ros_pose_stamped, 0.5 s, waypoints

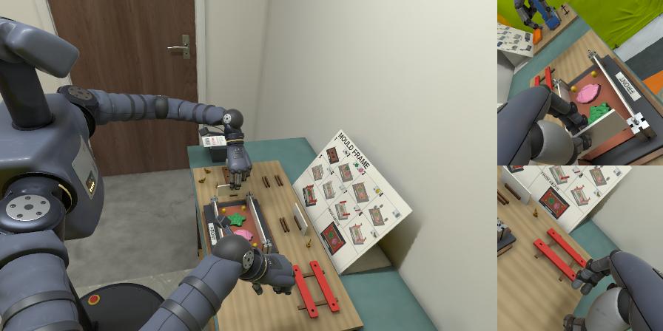R 517 -305 184, 1 0 -100, 98 19 1, 33, tips 15 23 125, 24 71 126, 6 71 126, -10 41 66, -22 39 59. L 520 105 135, 0 -8 -100, -1 100 -8, 0, tips 15 -41 124, 23 -53 125, 7 -53 124, -10 -43 56, -22 -42 51. Base. Camera 328 -667 847, 23 75 -62, 97 -24 7
right_pose: {position: {x: 0.5165, y: -0.3051, z: 0.1845}, orientation: {x: 0.636, y: 0.772, z: 0.003, w: 0.001}}
right_gripper: {position: 0.0332}
right_thumb: {thumb_x: 0.0147, thumb_y: 0.0227, thumb_z: 0.1245}
right_index: {index_x: 0.0237, index_y: 0.0706, index_z: 0.1255}
right_middle: {middle_x: 0.0060, middle_y: 0.0712, middle_z: 0.1255}
right_ring: {ring_x: -0.0099, ring_y: 0.0407, ring_z: 0.0657}
right_little: {little_x: -0.0216, little_y: 0.0394, little_z: 0.0592}
left_pose: {position: {x: 0.5200, y: 0.1047, z: 0.1355}, orientation: {x: 0.005, y: -0.999, z: 0.041, w: 0.001}}
left_gripper: {position: 0.0000}
left_thumb: {thumb_x: 0.0153, thumb_y: -0.0408, thumb_z: 0.1237}
left_index: {index_x: 0.0228, index_y: -0.0535, index_z: 0.1252}
left_middle: {middle_x: 0.0065, middle_y: -0.0531, middle_z: 0.1244}
left_ring: {ring_x: -0.0101, ring_y: -0.0431, ring_z: 0.0559}
left_little: {little_x: -0.0221, little_y: -0.0421, little_z: 0.0509}
base: {forward: 0.0000, left: 0.0000, turn_left: 0.000}

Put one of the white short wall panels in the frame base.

right_pose: {position: {x: 0.5165, y: -0.3052, z: 0.1845}, orientation: {x: 0.636, y: 0.772, z: 0.003, w: 0.001}}
right_gripper: {position: 0.0334}
right_thumb: {thumb_x: 0.0148, thumb_y: 0.0225, thumb_z: 0.1245}
right_index: {index_x: 0.0229, index_y: 0.0715, index_z: 0.1255}
right_ring: {ring_x: -0.0099, ring_y: 0.0408, ring_z: 0.0653}
right_little: {little_x: -0.0214, little_y: 0.0394, little_z: 0.0592}
left_pose: {position: {x: 0.5190, y: 0.1047, z: 0.1313}, orientation: {x: 0.001, y: -0.999, z: 0.037, w: 0.003}}
left_thumb: {thumb_x: 0.0203, thumb_y: -0.0768, thumb_z: 0.1027}
left_index: {index_x: 0.0195, index_y: -0.0338, index_z: 0.1152}
left_middle: {middle_x: 0.0050, middle_y: -0.0355, middle_z: 0.1137}
left_ring: {ring_x: -0.0103, ring_y: -0.0434, ring_z: 0.0558}
left_little: {little_x: -0.0201, little_y: -0.0401, little_z: 0.0549}
